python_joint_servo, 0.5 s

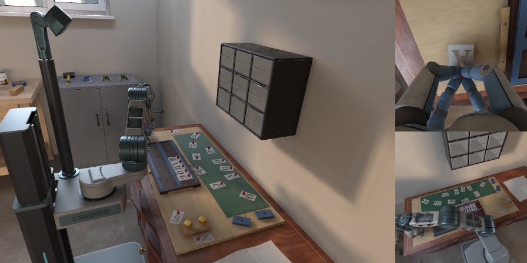R joints -6 -66 44 65 -1 72 -142, 378 483 58, 0 0 -100, -82 -57 0, 7, tips 0 -12 157, 13 0 157, 0 14 157, -13 0 157. Torso joints 510. Base. Camera 91 -989 775, 36 83 -43, 93 -37 4
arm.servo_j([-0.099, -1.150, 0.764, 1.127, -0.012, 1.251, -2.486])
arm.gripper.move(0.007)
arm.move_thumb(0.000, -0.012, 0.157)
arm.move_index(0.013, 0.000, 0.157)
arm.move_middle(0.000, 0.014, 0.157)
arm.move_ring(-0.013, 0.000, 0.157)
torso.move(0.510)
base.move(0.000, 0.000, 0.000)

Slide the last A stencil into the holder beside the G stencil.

arm.servo_j([0.087, -1.284, 0.591, 1.345, 0.004, 1.209, -2.272])
arm.gripper.move(0.000)
arm.move_thumb(0.000, -0.005, 0.153)
arm.move_index(0.002, 0.000, 0.151)
arm.move_middle(0.000, 0.003, 0.151)
arm.move_ring(-0.002, 0.000, 0.151)
